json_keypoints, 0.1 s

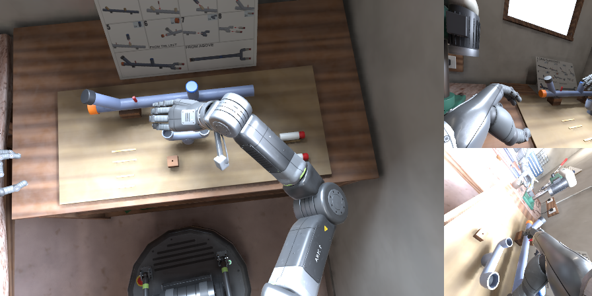R 514 -145 134, 28 -4 -96, 18 98 1, 96, tips 15 -36 107, 21 128 108, 4 130 109, -13 130 105, -30 122 87. L 480 308 110, 21 -79 -57, -94 -1 -33, 57, tips 15 -11 124, 24 -83 126, 7 -83 125, -10 -40 66, -21 -39 59. Base. Camera 247 -180 1019, 20 -5 -98, -19 -98 1
{"right": {"points": [480.2, -140.3, 249.3, 503.3, -202.1, 133.5, 524.1, -88.0, 134.9], "thumb": [14.9, -35.5, 107.4], "index": [21.1, 128.3, 108.1], "middle": [3.8, 129.8, 109.2], "ring": [-12.7, 130.0, 105.0], "little": [-29.9, 122.3, 86.7]}, "left": {"points": [454.3, 403.2, 178.4, 443.1, 307.8, 96.7, 516.0, 308.4, 122.6], "thumb": [14.9, -10.6, 124.4], "index": [24.3, -82.8, 125.9], "middle": [6.6, -83.1, 125.1], "ring": [-9.8, -39.8, 66.0], "little": [-21.1, -39.5, 59.2]}, "base": [0.0, 0.0, 0.000]}

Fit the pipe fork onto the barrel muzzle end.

{"right": {"points": [465.7, -134.6, 240.7, 494.4, -195.9, 125.9, 506.1, -80.5, 125.8], "thumb": [15.0, -35.6, 107.4], "index": [21.1, 128.4, 108.1], "middle": [3.8, 129.6, 109.4], "ring": [-12.6, 129.8, 105.1], "little": [-30.7, 124.5, 84.4]}, "left": {"points": [454.4, 403.0, 178.6, 443.1, 307.7, 96.7, 516.1, 308.3, 122.6], "thumb": [14.5, -10.7, 124.4], "index": [24.3, -83.0, 125.9], "middle": [6.7, -83.2, 125.1], "ring": [-9.9, -39.7, 65.9], "little": [-20.8, -39.5, 59.3]}}
